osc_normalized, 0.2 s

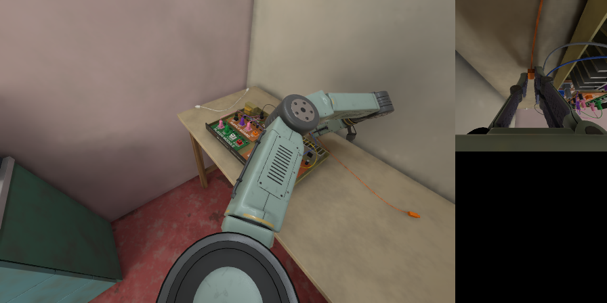R 805 -399 46, 44 31 -84, -57 82 0, 12. Base. Camera 235 0 548, 67 0 -75, 0 -100 0

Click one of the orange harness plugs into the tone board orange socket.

[-0.056, -0.046, 0.257, -0.041, 0.045, 0.020, 1.00, 0.000, 0.000, 0.000]
